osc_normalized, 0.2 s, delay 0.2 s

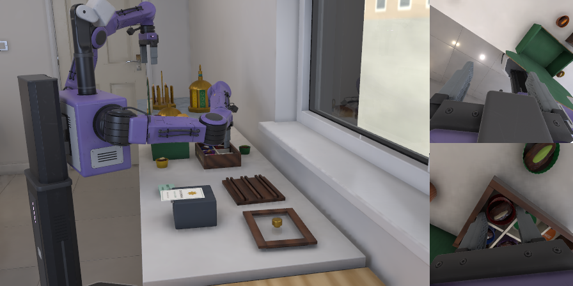R 550 -71 51, 0 0 -100, 41 -91 0, 50. L 441 333 369, 0 0 -100, 0 -100 0, 94. Base. Camera -405 -1520 509, 52 81 -25, 84 -54 -2

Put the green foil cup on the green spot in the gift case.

[0.059, -0.023, 0.075, 0.000, -0.001, 0.143, -0.06, 0.000, 0.000, 0.000, 0.000, 0.000, 0.000, -1.00, 0.000, 0.000, 0.000]
